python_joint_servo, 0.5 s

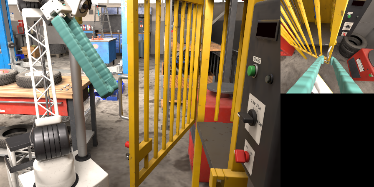R joints 15 -30 123 -152 -70 120, 419 93 1103, 41 35 -84, 64 -77 0, 39. Torso joints 167. Camera 1057 -296 1304, -74 61 -29, 64 77 0
arm.servo_j([0.257, -0.532, 2.144, -2.652, -1.216, 2.094])
arm.gripper.move(0.039)
torso.move(0.167)

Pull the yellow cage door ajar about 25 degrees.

arm.servo_j([0.446, -0.553, 2.032, -2.635, -1.428, 1.991])
arm.gripper.move(0.060)
